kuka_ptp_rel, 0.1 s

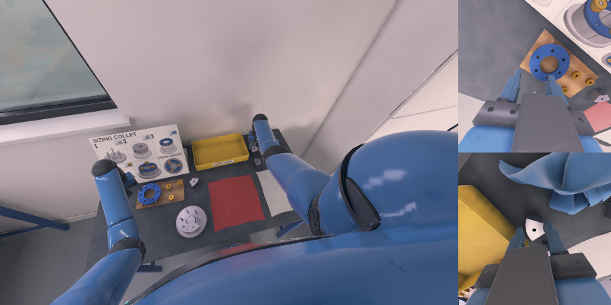R joints 21 43 35 0 -78 12, 618 -419 55, 0 0 -100, -54 -84 0, 46. L joints 8 22 82 0 -103 6, 562 280 117, 1 0 -100, 24 -97 0, 54. Torso joints 810. Base. Camera 98 -28 876, 54 -22 -81, -38 -92 0

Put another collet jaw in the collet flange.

R: PTP_REL {A1 -0.01, A2 0.32, A3 -1.06, A4 0.00, A5 0.73, A6 0.01}
